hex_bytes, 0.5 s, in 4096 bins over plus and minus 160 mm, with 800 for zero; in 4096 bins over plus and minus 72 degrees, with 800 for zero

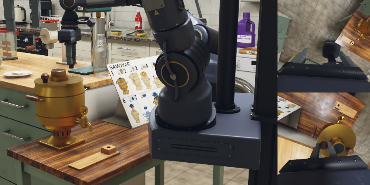R -260 250 1581, 0 100 0, -21 0 -98, 27. L -288 75 1058, 0 100 0, 27 0 96, 110. Base. Camera 1289, 0 23 97, 100 0 0

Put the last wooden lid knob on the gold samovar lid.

8037FD8A0800800800FFF800800800800800800000800800800
